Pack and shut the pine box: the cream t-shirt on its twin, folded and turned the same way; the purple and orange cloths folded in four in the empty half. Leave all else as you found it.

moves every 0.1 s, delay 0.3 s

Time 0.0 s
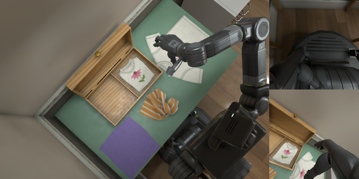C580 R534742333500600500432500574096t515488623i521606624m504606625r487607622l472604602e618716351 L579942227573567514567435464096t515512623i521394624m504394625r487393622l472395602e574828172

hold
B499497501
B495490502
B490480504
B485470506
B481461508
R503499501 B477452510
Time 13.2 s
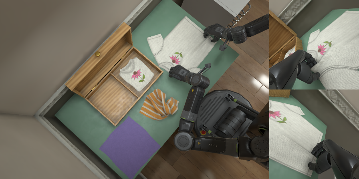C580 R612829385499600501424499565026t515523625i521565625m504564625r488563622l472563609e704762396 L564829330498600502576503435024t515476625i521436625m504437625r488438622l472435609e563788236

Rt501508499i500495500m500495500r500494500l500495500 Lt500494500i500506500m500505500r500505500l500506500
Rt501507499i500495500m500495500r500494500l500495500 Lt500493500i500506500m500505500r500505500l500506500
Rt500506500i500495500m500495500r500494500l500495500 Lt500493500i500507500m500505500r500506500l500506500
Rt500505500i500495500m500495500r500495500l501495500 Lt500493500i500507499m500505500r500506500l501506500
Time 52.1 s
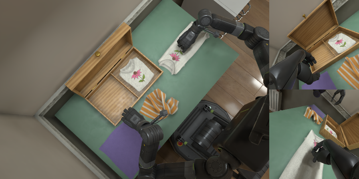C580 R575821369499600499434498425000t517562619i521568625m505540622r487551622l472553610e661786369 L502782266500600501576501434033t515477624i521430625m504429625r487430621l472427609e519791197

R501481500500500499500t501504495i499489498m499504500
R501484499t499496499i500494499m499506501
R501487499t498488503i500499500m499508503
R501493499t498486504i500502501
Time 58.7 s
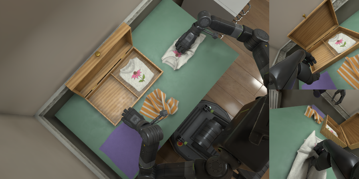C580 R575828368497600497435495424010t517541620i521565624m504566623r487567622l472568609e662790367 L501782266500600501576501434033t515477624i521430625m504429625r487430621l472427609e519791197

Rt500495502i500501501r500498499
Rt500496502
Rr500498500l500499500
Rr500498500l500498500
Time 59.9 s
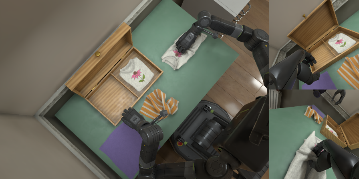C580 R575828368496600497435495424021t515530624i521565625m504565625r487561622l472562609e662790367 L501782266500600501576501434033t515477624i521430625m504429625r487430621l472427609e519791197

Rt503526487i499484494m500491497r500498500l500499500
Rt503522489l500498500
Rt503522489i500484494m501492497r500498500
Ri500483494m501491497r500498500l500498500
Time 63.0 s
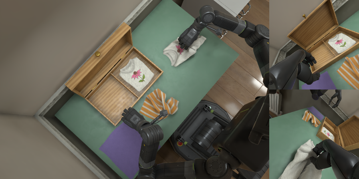C580 R575813369500600500435500424002t517542622i522560626m504557625r488553622l473554609e660782370 L502782266500600501576501434033t515477624i521430625m504429625r487430621l472427609e519791197

hold
Rt504530484
Rr500499499
Rl500499500
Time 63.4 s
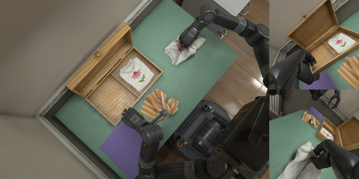C580 R575811369500600500435500424002t517542622i521560626m504557626r488552622l473553609e660782370 L502782266500600501576501434033t515477624i521430625m504429625r487430621l472427609e519791197

R501498499
R501493499
R501488499
R500483499
R500481499
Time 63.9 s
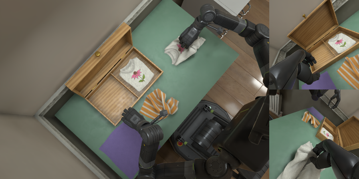C580 R575810369500600500435500424002t517542623i523560626m504557626r488551621l473552609e660782371 L502782266500600501576501434033t515477624i521430625m504429625r487430621l472427609e519791197

R500479499
R501477500
R501475500
R501473500
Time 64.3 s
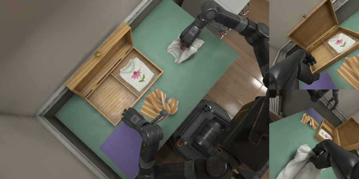C580 R575803368500600500435500424002t517542623i523560626m504557626r488551621l473552609e659779371 L502782266500600501576501434033t515477624i521430625m504429625r487430621l472427609e519791197

R501472499
R501471499
R501469499
R500468499
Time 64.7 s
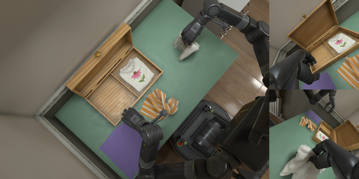C580 R575793369500600500435500424002t517542623i523560626m504557626r488551621l473552609e656775372 L502782266500600501576501434033t515477624i521430625m504429625r487430621l472427609e519791197

R496474497500504500500
R492481495500508500500e495489501
R489487493500512500500
R487489492500514500500
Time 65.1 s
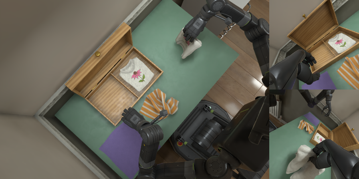C580 R574781368500600500433500425002t517542623i523560626m504557626r488551621l473552609e653770373 L502782266500600501576501434033t515477624i521430625m504429625r487430621l472427609e519791197

R486491491500514500500
R486490491501515500500
R485490491501515500500r500499500
R485490490500515501500
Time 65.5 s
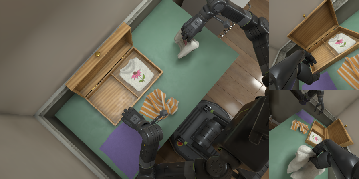C580 R569777365500600500421500438002t517542623i523560626m504557626r488551621l473552609e652767373 L502782266500600501576501434033t515477624i521430625m504429625r487430621l472427609e519791197

R484492490500515501500
R483493490500516502500
R481496489500515502500
R479498488500515502500
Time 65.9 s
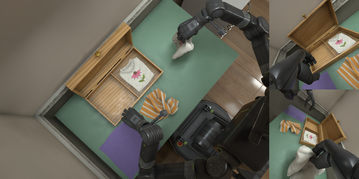C580 R563774362500600500410500456002t517542623i523560626m504557626r488551622l473552609e649766373 L501782266500600501576501434033t515477624i521430625m504429625r487430621l472427609e519791197

R479499489500515502500
R479499489501515503500
R479499489501515503500
R479499488501515503500
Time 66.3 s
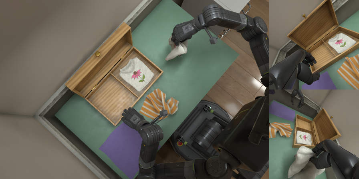C580 R554773357498600500403498476002t516542623i523559626m504557626r488551622l473552609e644765371 L501782266500600501576501434033t515477624i521430625m504429625r487430621l472427609e519791197

R480499489500515502500
R480499489500514502500e484494495
R481499489500514502500t504531484
R481498489501514503500m501487494
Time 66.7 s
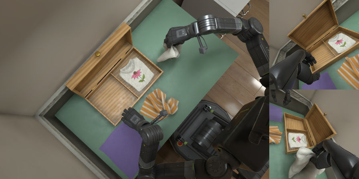C580 R545773353494600502400494497002t516541623i523559626m504557626r488551622l473552609e638764370 L501782266500600501576501434033t515477624i521430625m504429625r487430621l472427609e519791197

R482499490501513503500
R483499491500512502500i496478491
R484499491500512502500r500499500
R484499491500512502500l500499500
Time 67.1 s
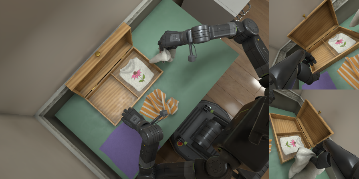C580 R537773349492600503402491516002t515542623i523559626m504558627r488551622l473552609e632762367 L501782266500600501576501434033t515477624i521430625m504429625r487430621l472427609e519791197

R485499491500511502500
R486498492500511502500t506532483
R487499493501510502500
R488499493501510502500
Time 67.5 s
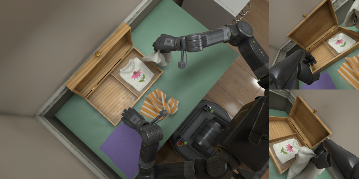C580 R530773345490599504406489531002t513541623i516559626m504557626r488551622l473552609e624761363 L501782266500600501576501434033t515477624i521430625m504429625r487430621l472427609e519791197

R489498494501508501500
R490498495500508501500
R492499495500507501500t507532483
R494499496500506501500
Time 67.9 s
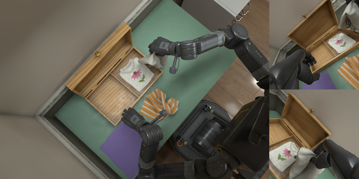C580 R525773342489599506411487544002t513541623i516559626m504557627r488551622l473551609e618760360 L501782266500600501576501434033t515477624i521430625m504429625r487430621l472427609e519791197

R497499498
hold
R501499500
hold
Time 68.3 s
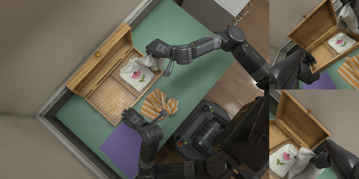C580 R521773340488599507415486550002t513541623i516559626m504557627r488551622l473551609e614759357 L501782266500600501576501434033t515477624i521430625m504429625r487430621l472427609e519791197

hold
hold
hold
R502499500
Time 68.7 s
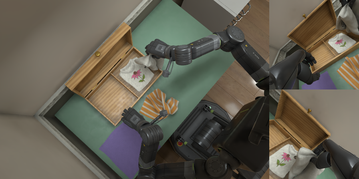C580 R521773340488599507415486550002t513541623i516559626m504557627r488551622l473551609e614759357 L501782266500600501576501434033t515477624i521430625m504429625r487430621l472427609e519791197

hold
R502499501
hold
hold
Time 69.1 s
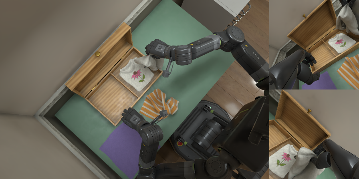C580 R521773340488599507415486550002t513541623i516559626m504557627r488551622l473551609e614759357 L501782266500600501576501434033t515477624i521430625m504429625r487430621l472427609e519791197

hold
hold
hold
hold
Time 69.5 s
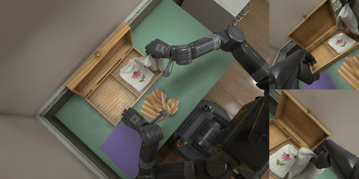C580 R521773341488599507415486550002t513541623i516559626m504557627r488551622l473551609e614759357 L501782266500600501576501434033t515477624i521430625m504429625r487430621l472427609e519791197

hold
hold
hold
hold
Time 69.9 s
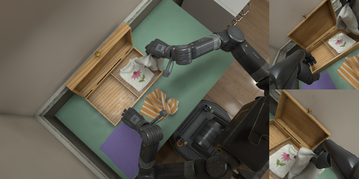C580 R521773341488599507415486550002t513541623i516559626m504557627r488551622l473551609e614759357 L501782266500600501576501434033t515477624i521430625m504429625r487430621l472427609e519791197

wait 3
R504499506501501501500
R506499512501502502500
R507499517502503503500
R507499518502503503500
R507499519502503503500
R507500519502503503500e512501508
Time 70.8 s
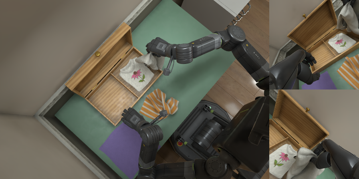C580 R522773345486599509416484552002t513541623i516559626m504557627r488551622l473551609e617760359 L501782266500600501576501434033t515477624i521430625m504429625r487430621l472427609e519791197

R507499520503503504500
R508499521503503504500
R508500522502503503500
R508500523502503503500
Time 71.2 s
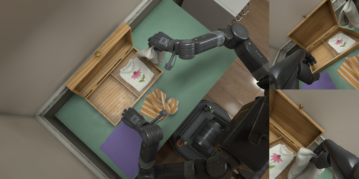C580 R524774352482598513419478555002t513541623i516559626m504557627r488551622l473551609e622761362 L501782266500600501576501434033t515477624i521430625m504429625r487430621l472427609e519791197

R508500523503503504500m501486493
R509500524503503504500
R509500525503504504500
R509500526503504504500
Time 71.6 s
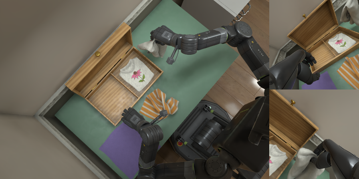C580 R527774362478596517422473557002t513542623i516559626m504557627r488551622l473551609e627762365 L501782266500600501576501434033t515477624i521430625m504429625r487430621l472427609e519791197

R509500526503504504500
R509500526503503504500e515502506
R506502526504503505500
R502505526504502505500i503477490
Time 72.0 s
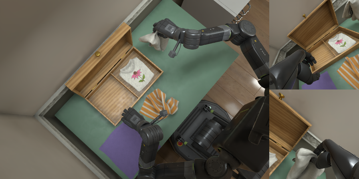C580 R529774372474594522427466559002t513542623i516559626m504557627r488551622l473551609e632765367 L501782266500600501576501434033t515477624i521430625m504429625r487430621l472427609e519791197

R498510525504501505500
R495511525505500505500i499477490r500498500
R494512525505500506500i492482492
R494512525505500506500
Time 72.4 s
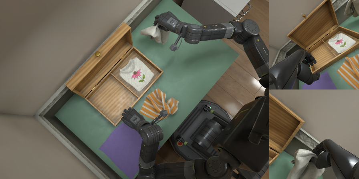C580 R530777383469591527431459559000t515542623i528555625m504557627r488551622l473551609e637767369 L501782266500600501576501434033t515477624i521430625m504429625r487430621l472427609e519791197

R495513524505500506500
R497516520504500505500l500499500
R502520509
R507523498e509512500
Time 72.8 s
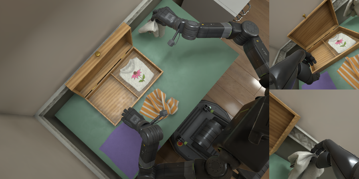C580 R526782393462586533434450556000t514543623i527555625m504557627r487549622l473551609e638772369 L501782266500600501576501434033t515477624i521430625m504429625r487430621l472427609e519791197

R514518488501500501500e514510502
R519510483
R523505480500500500500
R524503480
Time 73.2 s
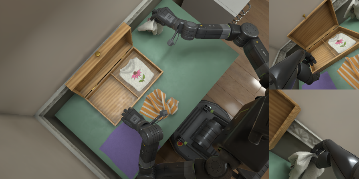C580 R528790394460585535436447555000t514543623i527555625m504557627r487549622l473550609e642776369 L501782266500600501576501434033t515477624i521430625m504429625r487430621l472427609e519791197

R524505480
R522506480
R522507480
R522507481e517503501
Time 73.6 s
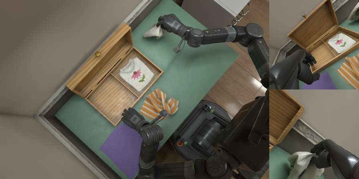C580 R537792386460585535436447555000t514543623i527555625m504557627r487549622l473550609e650779370 L502782266500600501576501434033t515477624i521430625m504429625r487430621l472427609e519791197

R522509482e517503501
R521512482e516505500
R519514482e516507499
R518513484
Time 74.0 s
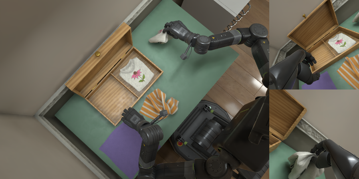C580 R546796379460585535436447555000t514543623i527555625m504557627r487549622l473550609e657781370 L501782266500600501576501434033t515477624i521430625m504429625r487430621l472427609e519791197

R518514484
R517515486
R515516487
R515517487
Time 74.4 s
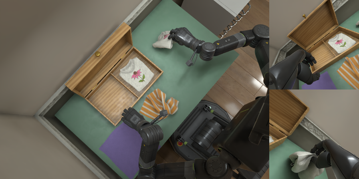C580 R554802372460585535436447555000t514543623i527555625m504557627r487549622l473550609e663784370 L502782266500600501576501434033t515477624i521430625m504429625r487430621l472427609e519791197

R514517487
R514517488
R513517490
R512517490
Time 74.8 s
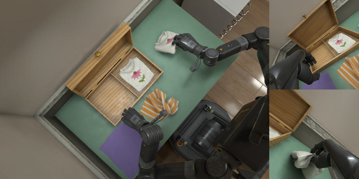C580 R559809367460585535436447555000t514543623i527555625m504557627r487549622l473550609e668788368 L501782266500600501576501434033t515477624i521430625m504429625r487430621l472427609e519791197

R511516491e507505497
R510515490e507504497
R510514491e506505497
R510514492e506506496
